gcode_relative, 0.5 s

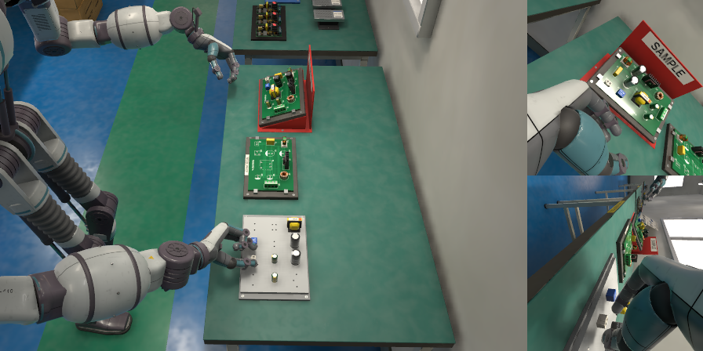R 617 -282 47, 81 7 -58, -5 100 5, 15, tips 21 34 153, 23 83 155, 9 55 93. L 492 426 100, 27 -87 -41, -78 -45 44, 30, tips 22 -33 153, 30 -83 154, 6 -83 154. Base. Camera 669 -1013 1122, -2 69 -73, 100 4 1

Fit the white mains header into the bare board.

T1 G91 G1 X-0.4 Y-1.4 Z-11.7 A0.1 B-0.1 C-0.2 S14.6
T2 G91 G1 X0.0 Y0.0 Z0.0 A0.0 B0.0 C0.0 S30.2
